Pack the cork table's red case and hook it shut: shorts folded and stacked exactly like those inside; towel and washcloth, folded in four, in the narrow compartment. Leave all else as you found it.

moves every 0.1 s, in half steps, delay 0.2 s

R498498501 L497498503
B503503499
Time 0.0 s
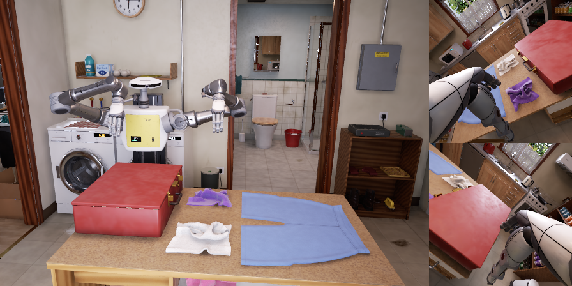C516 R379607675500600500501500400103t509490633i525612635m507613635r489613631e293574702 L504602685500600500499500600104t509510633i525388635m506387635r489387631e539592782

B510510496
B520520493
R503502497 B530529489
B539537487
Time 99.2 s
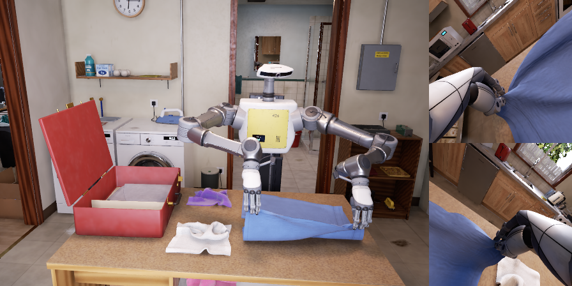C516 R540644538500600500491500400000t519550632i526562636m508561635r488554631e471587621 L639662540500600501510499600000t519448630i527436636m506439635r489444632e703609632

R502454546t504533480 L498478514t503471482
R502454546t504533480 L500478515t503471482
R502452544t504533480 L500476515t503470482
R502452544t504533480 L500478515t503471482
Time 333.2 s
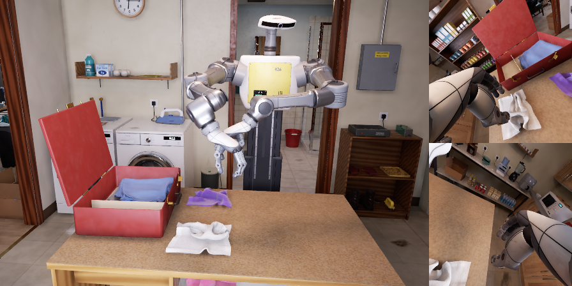C516 R515605523500600500592500460044t514521634i525581636m507581636r488581631e483542616 L517605568495600500600505508044t514479634i525419636m506419635r488418631e626547601

R502546507e518550495 L503548503e495552503
R504554507e522556494 L503554503e493556502
R505552505e522554494 L501552504e493554502
R502548507e521550493 L501548502e493552502
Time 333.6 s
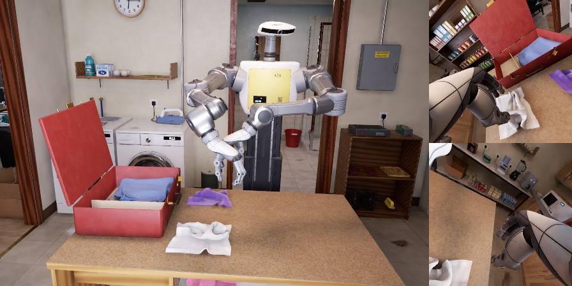C516 R515614523500600500592500460044t514521634i525581636m507581636r488581631e483552616 L517614568495600500600505508044t514479634i525419636m506419635r488418631e626557601

R502542507e518546495 L503544503e496550501
R502542507e518548495 L503542503e496548501
R505542505e518548495 L503542503e496548501
R504544507e518550495 L501544502e494548500
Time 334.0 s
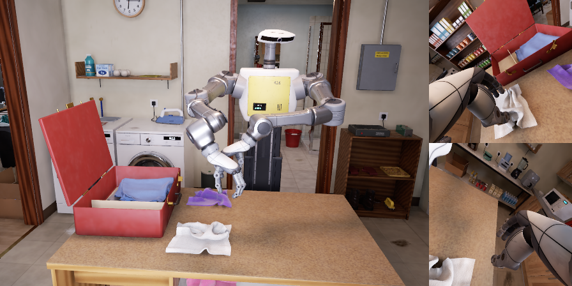C516 R515624523500600500592500460044t514521634i525581636m507581636r488581631e483559616 L517624568495600500600505508044t514479634i525419636m506419635r488418631e626565601

R502544507e518548495 L501546502e494550500
R502544507e518548495 L501546502e496550501
R503544505e518550495 L503546503e496552501
R503544505e518550495 L503544503e496550501
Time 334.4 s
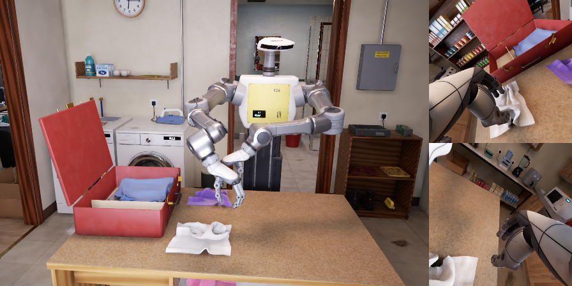C516 R515633523500600500592500460044t514521634i525581636m507581636r488581631e483569616 L517633568495600500600505508044t514479634i525419636m506419635r488418631e626574601

R502544507e518550495 L503546503e496550501
R502544507e518548495 L501546502e496550501
R502544507e516548494 L501544502e496550501
R503542505e516548494 L501542504e496550501
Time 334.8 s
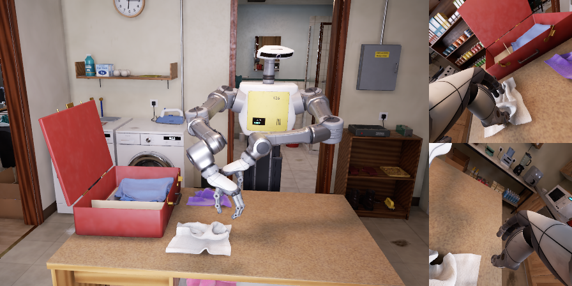C516 R515644523500600500592500460044t514521634i525581636m507581636r488581631e484581616 L517644568495600500600505508044t514479634i525419636m506419635r488418631e626587601

R503542505e516550494 L503544503e496550501
R503544505e516550494 L503546503e496550501
R502544507e516550494 L503546503e496550501
R503544505e516548494 L501546502e496550501
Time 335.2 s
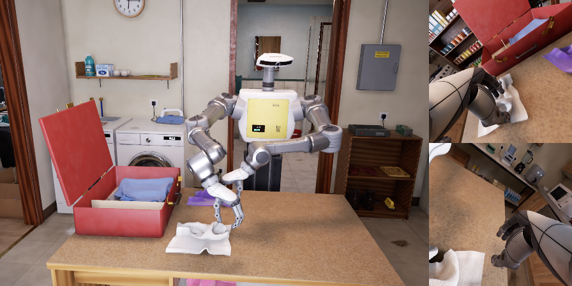C516 R515654523500600500592500460044t514521634i525581636m507581636r488581631e484591616 L517654568495600500600505508044t514479634i525419636m506419635r488418631e626596601

R502546507e516550494 L501546502e496550501
R503546505e516550494 L501546502e496552501
R503542505e514550495 L501542502e496550501
R503534505e512544495 L501536502e496544499
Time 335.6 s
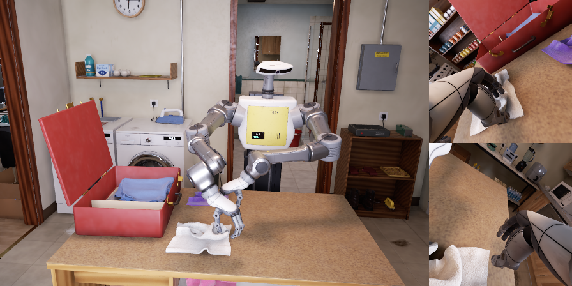C516 R515663523500600500592500460044t514521634i525581636m507581636r488581631e484598616 L517663568495600500600505508044t514479634i525419636m506419635r488418631e626604601

R502524507e509536496 L503526503e498534499
R502514507e512524495 L503516503e498524501
R503504505 L501506502
hold
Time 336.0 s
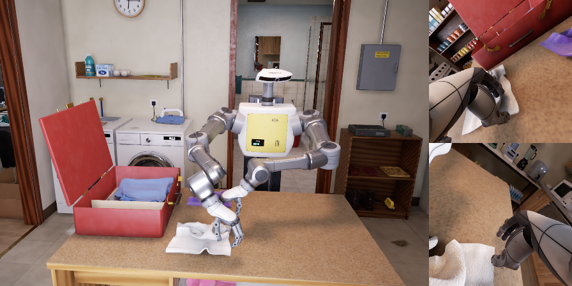C516 R515671523500600500592500460044t514521634i525581636m507581636r488581631e483608616 L517671568495600500600505508044t514479634i525419636m506419635r488418631e626613601

hold
hold
R502510507 L501510504
R502520507498500499500 L501520504
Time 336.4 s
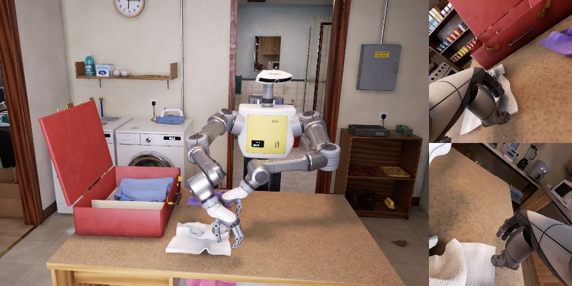C516 R515672523500600500592500460044t514521634i525581636m507581636r488581631e484608616 L517672568495600500600505508044t514479634i525419636m506419635r488418631e626613601

R502524507 L498526506
R503522505 L498524506
R503522505 L498524506
R502522507 L499522504
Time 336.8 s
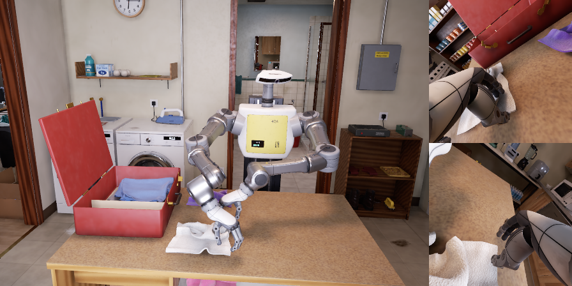C516 R515676523500600500592500460044t514521634i525581636m507581636r488581631e484611616 L516676569495600500600505508044t514479634i525419636m506419635r488418631e625616601

L499514504500498500500
R502504507 L501504502
hold
Lr501500500
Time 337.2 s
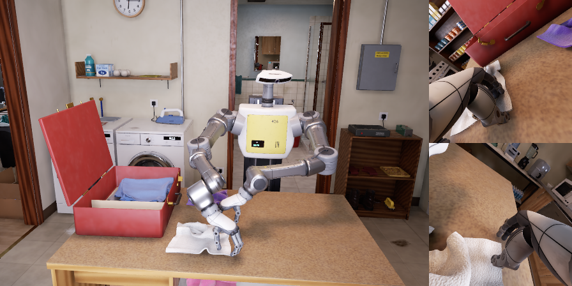C516 R515680523500600500592500460044t514521634i525581636m507581636r488581631e486612616 L516680569495600500600505509044t514479634i525419636m506419635r488418631e625618602

hold
R503500505 L501500502m500500501r500501500
R503502505 L501502502
R502502507
R500502506 L501502502
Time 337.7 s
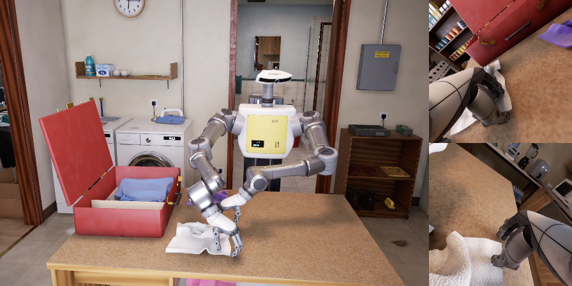C516 R515680523500600500592500460044t514520634i525581636m507581636r488581631e487613616 L516680569495600500599505509043t514479634i525419636m506419636r489419631e625619602

R500504506 L501502502
R503504505 L501504502
R502504507
hold
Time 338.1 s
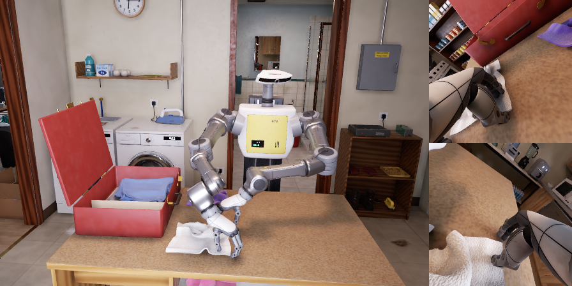C516 R515681523500600500592500460044t514521634i525581636m507581636r488581631e487613616 L516680569495600500599505509043t514479634i525419636m506420636r489419631e625619602

L501504502500500500500r500499500
hold
Lm500499500
hold
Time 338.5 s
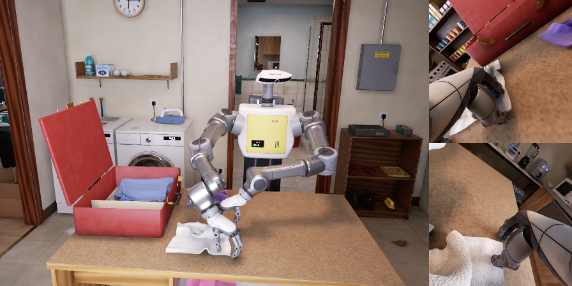C516 R515681523500600500592500460044t514521634i525581636m507581636r488581631e487613616 L516680569494600499599506509043t514479634i525419636m506420635r489419631e625619602

hold
Rm500499500r500498500 Lt500499500i500501500r500502500
Rt500506499i500496499m500498499r500494500 L501504502t501492499i500505499m500502500r500506500
Rt500501500i500498500m500498500r500499500 Lt501484497i499509498m500504499
Rt500503500i500498500m500499500r500499500 Lt501481496i499511498m500506499
R503504505t501511498i500495499m500497499r500497500 Lt500490498i499506499r500504500
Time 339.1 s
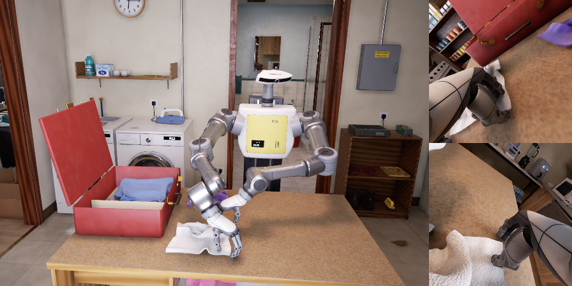C516 R514681523499600500592500460041t514522634i525578635m507579635r488577631e487613616 L515681569494600499599506509032t515471633i525424634m506421634r489423631e625619602

Rt500501500i500499500m500499500r500501500 L504504501t499499500i500502500m500504500r500505500
R505502505t500508499i500497500m500498500r500498500 Lt498504502i500500501r500505500
Rt500498501i500501501m500500501r500501500 Lt498505502i500499501r500505500
Rt500506500i500498500m500499500r500497500 Lm500502501
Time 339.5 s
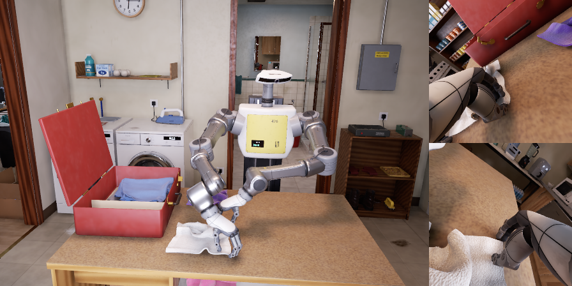C516 R514681523499600500592500460037t514523633i525576635m507578635r488577631e488613615 L515681569494600499599506508020t517463631i524429634m506424634r489426632e624619602

Rt501515497i499493498m500496498r500495500 Lt499503501m500502501r500505500
R502504507t502526493i499486496m500492497 L504506501r500504499
Rt503528491i499486496m500492498r500496500 Lt499503500i501499500r500501499
R505502505t502525490i499487496m500492498r500497500 L506506502t500502500m500503500r500499499
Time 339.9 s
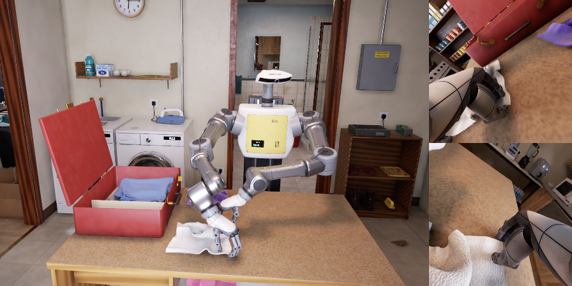C516 R514682523500600500592500460019t516535632i524568633m507573633r488572631e488613616 L515681569494600499599506508026t515469634i524428635m506425635r489428632e624619602

Rt500513495i499492498m500494499r500496500 L506504502t500497499i501500500m500501500r500502500
R503500505t499507498i499494499m500497500r500496500 Lt501490498i499504499m500502499
R503502505t499502500i500497500m500499501r500496500 Lt501484496i499508499m500505499
Rt498499502i500498501r500496500 Lt501484496i499508498
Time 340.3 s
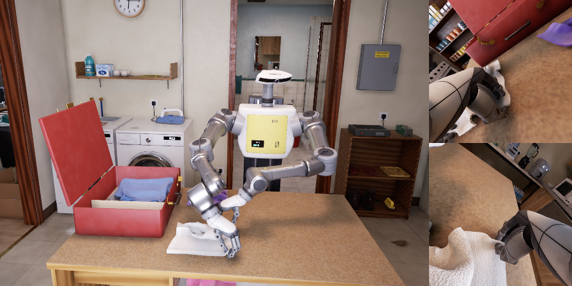C516 R515682523500600500592500460003t518546629i524563633m507566632r488568631e488614615 L515681569494600499599506508023t516466633i525429635m507425635r489428632e624620602

Rt498496503i500499501m500500501 Lt500491497m500505499r500503500
R500504506t498494503i500500501r500498500 Lt499500500i500501500r500504500
Rt498493502m500499501r500498500 L506506502t498505502i500498501m500503500
R500506506t498493502r500499500 Lt498504502
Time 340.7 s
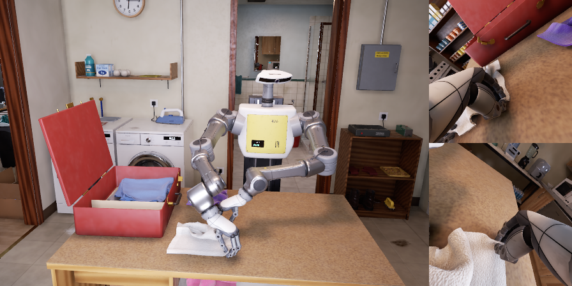C516 R515682523500600500592500460004t518545631i524564634m507567634r488564631e489614615 L515681569494600499599506508006t518454630i524436633m507428634r489430632e624620602

Rt498491503i501503501m500501501r500503500 Lt499502501r500504499
R500504506t498489504i501506501m500503501r500507500 L504506501t499502501
Rt498488504m500504501r500507500 Lt499503501i501498501
Rt497486503i500505500 Lt499504501m500501500
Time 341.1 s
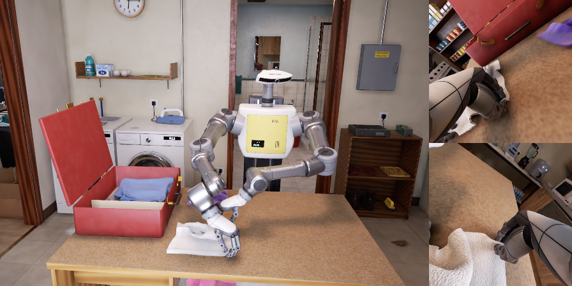C516 R515682523500600499592500460007t518543631i525565635m507567635r488566631e489614615 L515681569494600499599506508011t517458632i524434634m507428635r489431632e624620602

Rt497485503i500503500 L504504501t499504501i501498501
Ri500499500m500499500r500498500 Lt499498500i500501500m500502500
Rt499495502i500499500r500496500 Lt500491497i499505498m500504499
Rt500503500i499495499m500497499r500495500 Lt501485495i499508498m499506499r500503500
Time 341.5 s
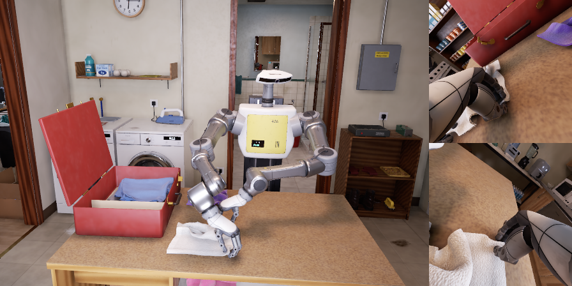C516 R515682523500600499592500460014t517539632i525570635m507569636r488570631e489613615 L515681569494600499599506508015t517462633i525433635m507428635r489432632e624620602

Rt500510497i499493498m500496498 Lt500490496i499505498
R500504506t501518493i499488496m499493497 Lt501486494i499508497m500507498r500503500
Rt501520492i499489496m499493498r500499500 Lt501483493i499510497m500507498
Rt503527486i498485494m500492497r500499500 Lt502475487i498515494m500509497
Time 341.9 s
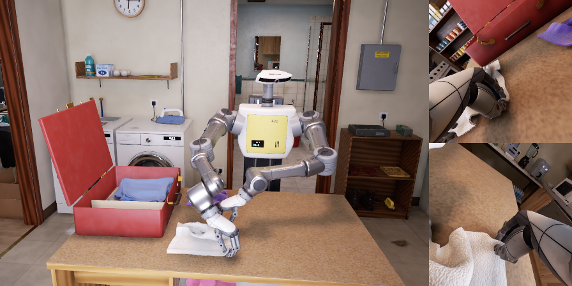C516 R514682523500600500592500460003t518545631i524563634m506565634r488565631e488613615 L515681569494600499599506508002t518453630i524437633m506432634r488434632e624620602

R507504506t503528485i498483493m500492497r500498500 L505502504t503473485i498517493m499508497r500503500
Rt503529484i498482493m500491497r500498500 Lt503472484i498519492m500508497r500507498
Rt503530483i498481492r500498500 Lt503471484
Rt503531483i497480492m499491496r500498500 Lt503472484i496520492m500508498r500507498
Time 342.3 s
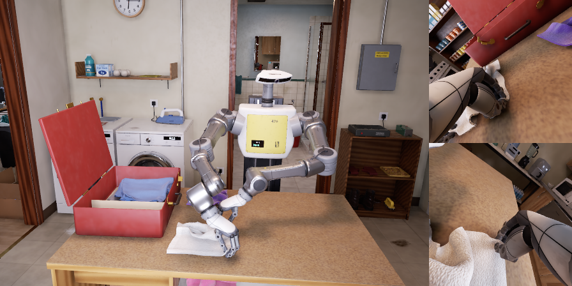C516 R514682523500600500592500460000t518547631i524564634m507562634r489563631e488614615 L515681569494600499599506508000t519451630i525437634m506438632r488435632e624619602

Rt504531483m499490496r500498500 Lt503472484
Rt504531483 Lt503472484i496521491m499509497
Rt504531483i500479491r500498500 L504502501t503471483r500503499
Rt504531483i500478491 Lt503471483i500522490r500503499
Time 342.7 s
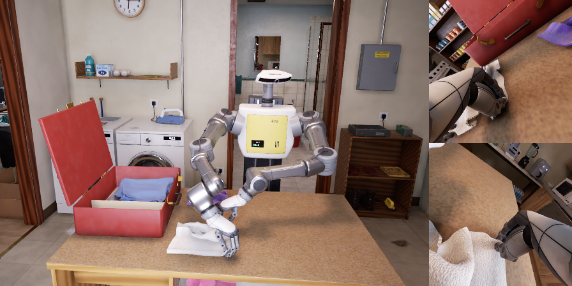C516 R514682523500600500592500460000t518547631i521564634m506560634r489561631e488614615 L515681569494600499599506508000t519450630i521438634m506438633r488441630e624620602

Rt504531483m500491496 Lt503471483
R504504507t504531482m500490495r500499500 Lt503472483m500508496
Rt504532482i497478490 Lt503471483i492518492m500510496
Rt504532482r500499500 L502502501t503471483
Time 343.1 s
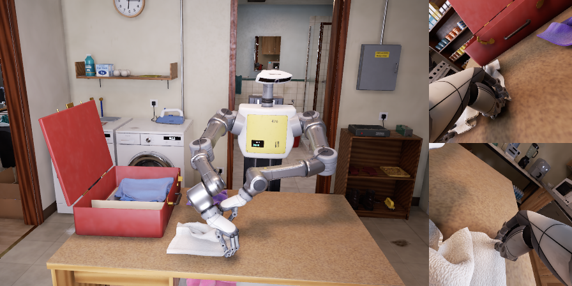C516 R514682523500600500592500460000t518548631i525563635m506560634r489559631e488614615 L516681569494600499599506508000t519449630i530442633m506439633r488442630e624620602

Rt504532482 Lt503471483
Rt504532482i490482492m499489495r500499500 Lt503470483i493519491m500510496
Rt504532482m499488495r500499500 Lt503470483i493520491r500502500
R502500507t504531482i490481492r500499500 L503498503t504470482
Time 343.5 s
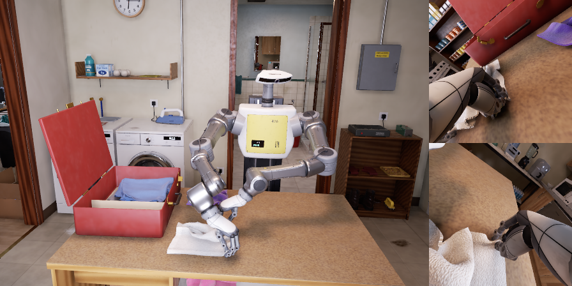C516 R515682523500600500592500460000t519549631i531560634m506561634r489558631e488614615 L516681569494600499599506509000t519448631i529441634m506440634r488442629e624620602

R502494507t504531482i492479491r500499500 L503492503t504468481m499510495
R502488507t504531481i494477489 L505488505t504468481i491518491r500503499
R502482507t504531481i495475488r500499500 L504482507t504468481m500510495
R504476507t504532481m500488494 L504480507t504468481i492519491
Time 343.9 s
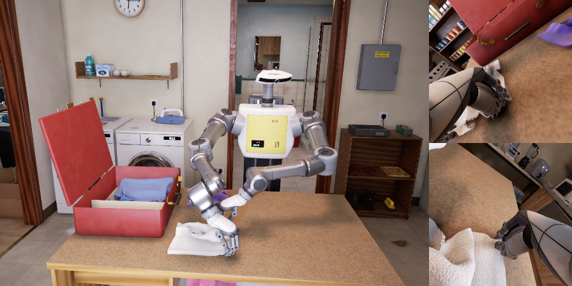C516 R515681523500600500592500460000t519550631i526564636m506560634r489557632e486613616 L516680569495600500599505509000t519449631i529443634m505441634r488444630e625619602

R504476509t504532481 L504480509t504468481i493521490
R504478509t504532482i494475489 L504480507t504468480i493522489
R502480507t504531481 L504482507t504468480m499510495
R505478505500498500500t504531481 L504482507t504468480i494524488
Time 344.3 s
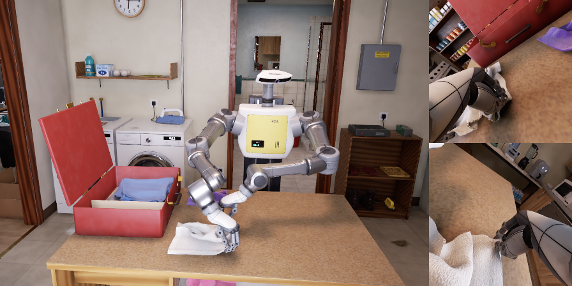C516 R515678524500600500592500460000t519550631i527564636m506560634r489556631e483612617 L516677570495600499599505509000t519448631i527440635m506441634r488446629e626618602

R504476507t504532481 L506480510500502500500t504468480
R504476507t504532481 L507476512t504468480
R502474509t504532481r500499500 L506474516t504468480
R504472507500498500500t504532481 L507474519t504468480r500501500
